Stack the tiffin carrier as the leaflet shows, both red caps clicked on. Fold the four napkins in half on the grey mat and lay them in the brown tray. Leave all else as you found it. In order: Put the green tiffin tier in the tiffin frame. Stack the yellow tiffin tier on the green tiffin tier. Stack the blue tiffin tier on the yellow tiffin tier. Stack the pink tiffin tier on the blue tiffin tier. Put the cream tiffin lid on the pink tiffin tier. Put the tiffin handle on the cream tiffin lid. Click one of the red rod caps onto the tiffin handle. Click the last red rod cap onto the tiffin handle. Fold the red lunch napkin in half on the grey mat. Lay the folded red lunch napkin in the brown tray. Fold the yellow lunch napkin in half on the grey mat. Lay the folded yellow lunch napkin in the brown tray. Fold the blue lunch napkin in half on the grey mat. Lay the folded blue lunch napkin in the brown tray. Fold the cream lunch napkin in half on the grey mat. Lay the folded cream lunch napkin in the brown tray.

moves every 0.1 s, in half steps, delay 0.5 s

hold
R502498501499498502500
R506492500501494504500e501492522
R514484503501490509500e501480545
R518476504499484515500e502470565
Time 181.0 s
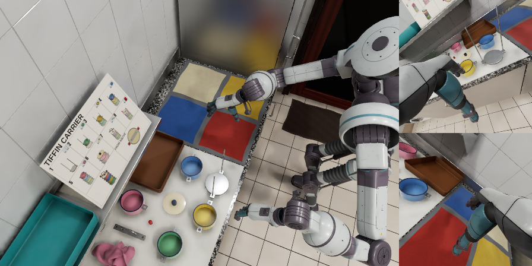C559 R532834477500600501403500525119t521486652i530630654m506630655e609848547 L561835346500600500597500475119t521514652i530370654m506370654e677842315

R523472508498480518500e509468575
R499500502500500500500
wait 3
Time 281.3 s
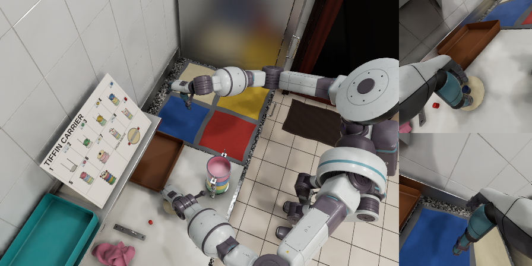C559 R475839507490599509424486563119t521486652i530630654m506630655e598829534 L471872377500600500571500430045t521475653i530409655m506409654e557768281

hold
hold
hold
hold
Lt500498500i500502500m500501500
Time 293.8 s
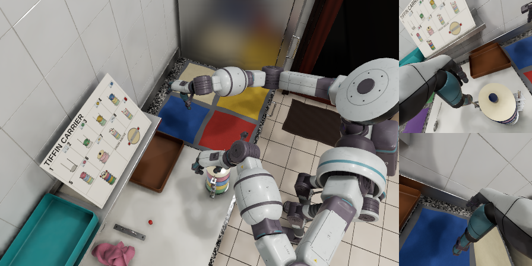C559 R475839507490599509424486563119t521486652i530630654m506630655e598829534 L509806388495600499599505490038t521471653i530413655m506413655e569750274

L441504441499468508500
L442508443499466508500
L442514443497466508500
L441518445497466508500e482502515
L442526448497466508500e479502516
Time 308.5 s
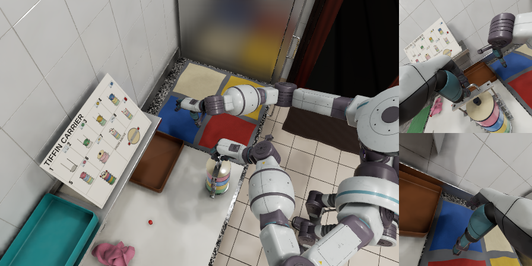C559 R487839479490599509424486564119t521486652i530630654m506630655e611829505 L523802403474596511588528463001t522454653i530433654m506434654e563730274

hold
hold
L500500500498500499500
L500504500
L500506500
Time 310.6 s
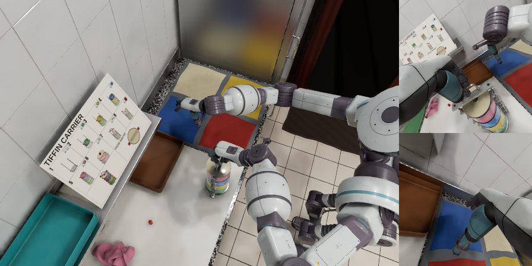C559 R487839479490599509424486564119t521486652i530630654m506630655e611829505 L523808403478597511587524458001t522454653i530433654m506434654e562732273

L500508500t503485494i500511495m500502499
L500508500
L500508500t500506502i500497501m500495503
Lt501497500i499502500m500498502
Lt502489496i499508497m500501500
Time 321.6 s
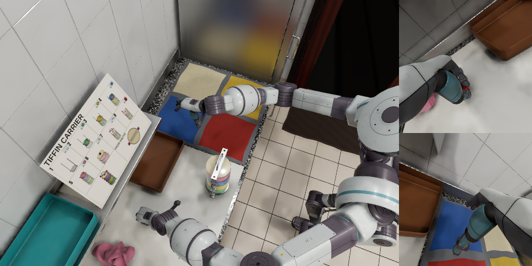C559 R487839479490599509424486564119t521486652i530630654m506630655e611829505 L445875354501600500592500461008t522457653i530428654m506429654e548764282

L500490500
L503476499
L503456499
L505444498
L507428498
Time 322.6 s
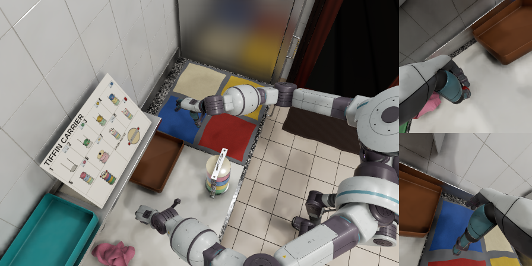C559 R487840479490599509424486564119t521486652i530630654m506630655e611829505 L445867353500600500592500461007t522457653i530429655m506429654e549761279

L543432511t501485495i499509496m500506497
L546430514t502483495i499511496m500507497
L548434513
L548434515m501506497
L548434515
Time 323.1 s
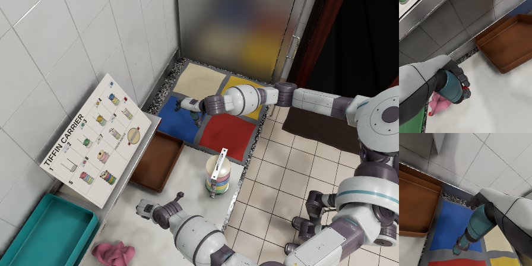C559 R487839479490599509424486563119t521486652i530630654m506630655e611829505 L450847354500600500592500462007t522456653i530429654m506429654e555753272

L548434515
L548434515e522484480
L550434516e518486485
L550436516e517486487
L551438518498500499500
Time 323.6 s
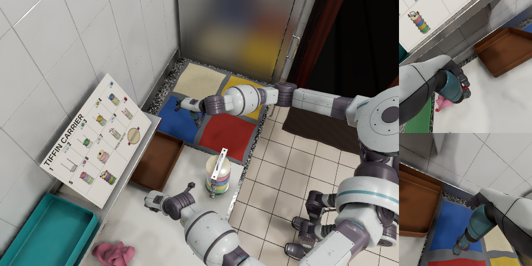C559 R487839479490599509424486564119t521486652i530630654m506630655e611829505 L461830357500600500592500462006t522456653i530429654m505430654e562747265

L551442523
L555446530
L556454539
L556462545t501490497i500507498m501505498
L556472550
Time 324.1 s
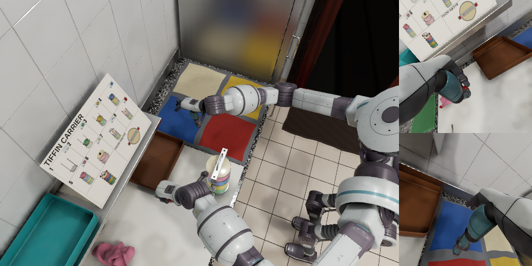C559 R487840479490599509424486564119t521486652i530630654m506630655e611829505 L473813361500600500592500462006t522456653i530429654m505430654e568743260

L556480556501498498500e493476521
L555490560
L554498562500498500500t500488496i499509497m500506497
L554502564t501486495i499510496m500507497
L554502564t500488496i499509497m500506497
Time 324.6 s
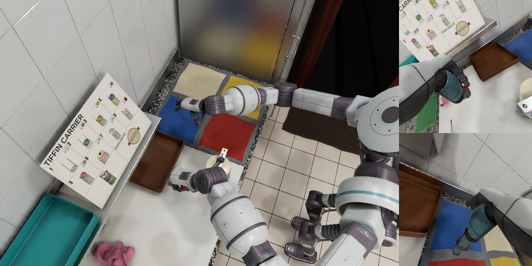C559 R487839479490599509424486564119t521486652i530630654m506630655e611829505 L487800370500600500592500462006t522456653i530429654m505429654e571737260

L551500565t501486495i499509496m501506497
L554502564t501487496i499508497e482472549
L554502564500498500500t501485495i499509496e482472551
L552504563t501487496i499508497e483472553
L551500565t501486496i500509497e485468559
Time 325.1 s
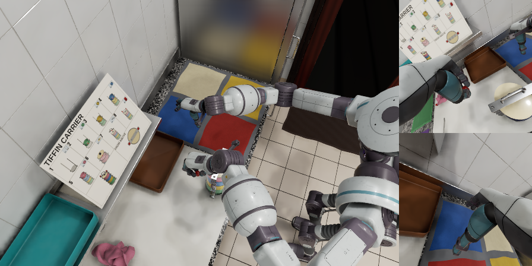C559 R487840479490599509424486564119t521486652i530630654m506630655e611829505 L501798385500600500593500463006t522456653i530429654m505430654e568729268

L552502563t501484495i500510497m501507497e487468561
L554500564t501487496i500509497m501506497e487468566
L552502563t501489497i499507498m500505498e488470564
L543516552501498498500e486482557
L530526536t501487496i499508497m500506497e486492544
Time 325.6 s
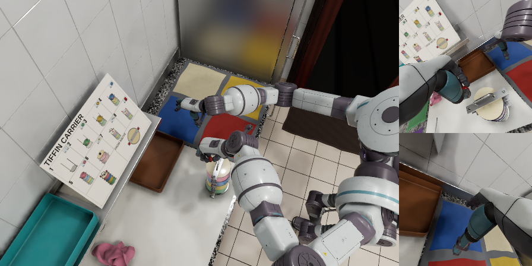C559 R487839479490599509424486564119t521486652i530630654m506630655e611829505 L514798401500600500593500464006t522456653i530429654m506430654e564721280

L515532518t501488496i499508497e486504527
L504528506t500489497m501505498
L501518498i499507498
hold
L500500500499500502500
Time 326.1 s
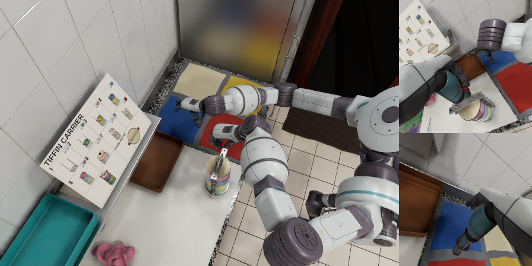C559 R487839479490599509424486564119t521486652i530630654m506630655e611829505 L527799417500600500593500464007t522456653i530429654m505430654e561714295

hold
hold
L500502500
L500504500
L502508501502500501500e493514495
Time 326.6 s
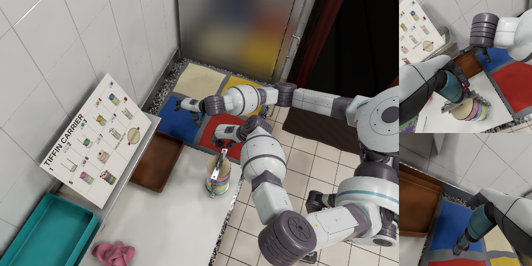C559 R487840479490599509424486563119t521486652i530630654m506630655e611829505 L529805419501600500594499465007t522457653i530429654m506429654e559715299

L502510501e486526491
L503514499502500501500e484532490
L500512500502500501500e486526491
L503516499502500501500e489522494
L502510501
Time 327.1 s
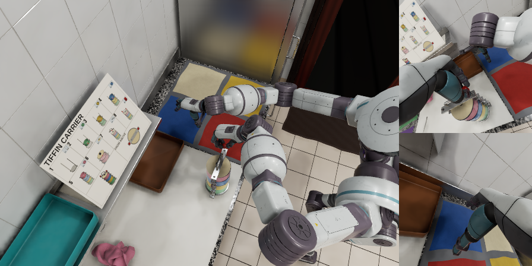C559 R487840479490599509424486564119t521486652i530630654m506630655e611829505 L529805420500600500594500465007t522457653i529429655m506429654e559714299

L503510499502500501500
L502506501
hold
hold
hold
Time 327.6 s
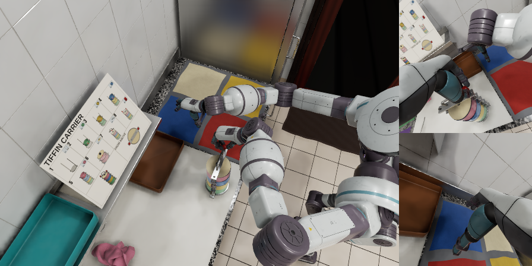C559 R487839479490599509424486564119t521486652i530630654m506630655e611829505 L529808420499600501594501465007t522457653i529429655m506429654e555721298

hold
L500502500
L500504500
L500506500
L500506500
L500506500
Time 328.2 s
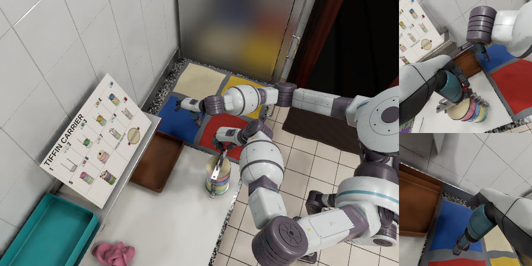C559 R487839479490599509424486564119t521486652i530630654m506630655e611829505 L530810420499600502594502465007t522457653i529429655m506429654e555722297

L500504500
L500506500t501487496i500509496m501506497
L500508500t501485495i500510496m501507497
L500500500t502484495i500511496
Li499510496
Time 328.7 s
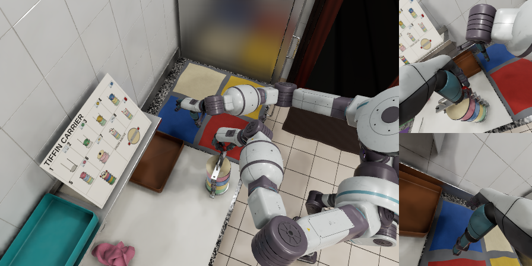C559 R487839479490599509424486564119t521486652i530630654m506630655e611829505 L530811420499600502594502465007t522457653i529429655m506429654e555722298

hold
hold
hold
hold
Lt501486495i500509497
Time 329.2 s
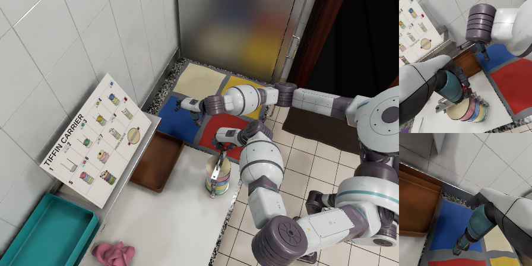C559 R487840479490599509424486564119t521486652i530630654m506630655e611829505 L530811420499600502594502465006t522456653i530429654m506429654e555722298

L500504500t501483494i500511496
L500506500t501482494m500508496
L500506500t501481493i499512495
L500508500t502478492i498514494m501509495
Lt502476491i498516494m501510496
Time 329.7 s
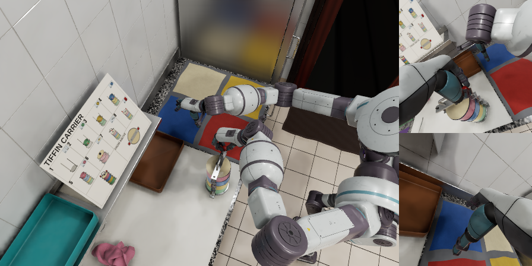C559 R487839479490599509424486564119t521486652i530630654m506630655e611829505 L530811420499600502594502465006t522456653i530429654m506430654e555722298

L500506500t503475490i499516493m501510495
L498502499
L499504497
L499502497
L499500502
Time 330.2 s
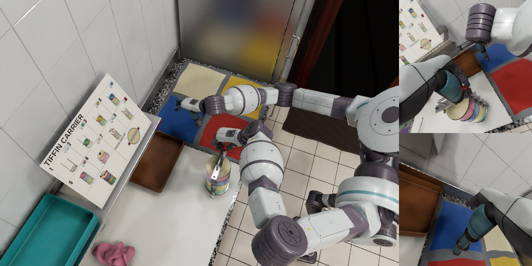C559 R487839479490599509424486564119t521486652i530630654m506630655e611829505 L530811420499600502594502465005t522456653i530430654m506430654e555722298

L501502503
L502500501t502477491i499515494m501510496
L503498499t501482494i499512496m501508497
L503502499t501483494
L502504501i499511496
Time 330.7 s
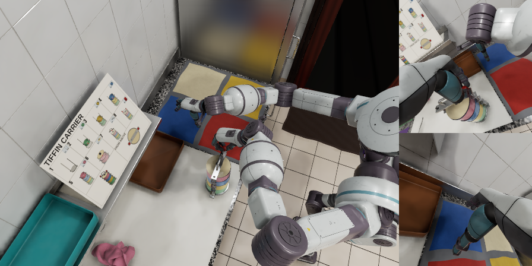C559 R487839479490599509424486564119t521486652i530630654m506630655e611829505 L530811420499600502594502465005t522455652i530430654m505430654e555722298

L500506500t501483494
L499506502
L500508500t501480493i499513495m501509496
Lt502478492i499515494m501510495
L499504502t502475490i499517493m501511495
